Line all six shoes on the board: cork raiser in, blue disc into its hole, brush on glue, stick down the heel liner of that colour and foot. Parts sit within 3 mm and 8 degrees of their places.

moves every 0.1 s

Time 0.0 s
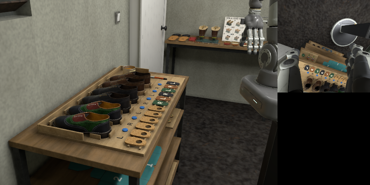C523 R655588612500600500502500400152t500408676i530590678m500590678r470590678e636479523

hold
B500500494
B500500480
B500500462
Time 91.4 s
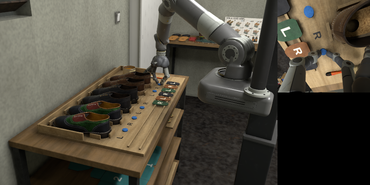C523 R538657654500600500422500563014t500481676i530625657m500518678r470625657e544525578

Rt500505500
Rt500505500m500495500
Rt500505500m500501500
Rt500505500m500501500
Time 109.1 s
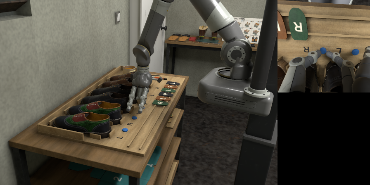C523 R508655565500600500467500406014t500480676i530625657m500518678r470625657e545497540

R500508500
R500504501
hold
hold
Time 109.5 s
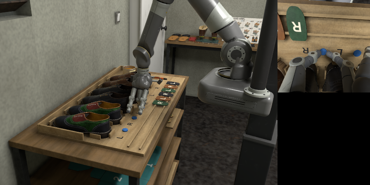C523 R508657565500600500467500406014t500480676i530625657m500518678r470625657e544499541

Rt500504500m500496500
Rt500505500m500495500
Rt500505500m500495500
Rt500505500m500494500
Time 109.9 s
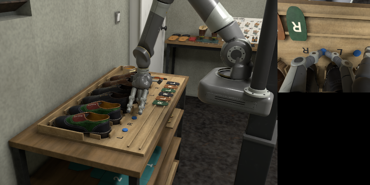C523 R508656565500600500467500406006t500484676i530625657m500513678r470625657e544499541

Rt500505500m500494500
Rt500505500m500494500
Rt500502499i500499501m500497498
Rt500503498i500495504m500495497r500497503
Ri500494506r500495504
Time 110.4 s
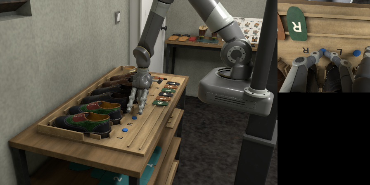C523 R508656565500600500467500406003t500486676i530624658m500512679r470624657e544499540

Ri500493506r500494505
R500500500i500492506r500495504
Ri500494504r500494505
hold
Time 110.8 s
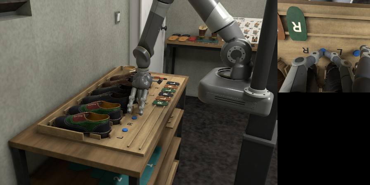C523 R508656565500600500467500406003t500486676i530614665m500512678r470618663e544499540

Ri500497502
Rr500499500
R500498500
R500490500
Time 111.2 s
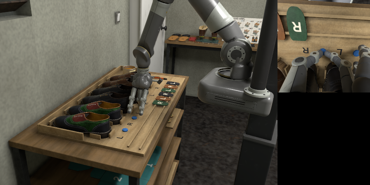C523 R508656565500600500467500406003t500486676i530611667m500512678r470614666e544498540

R500480499500501500500i500499501r500497502
R498471499500503500500
R496465499500506500500
R492457499500512500500e522482479
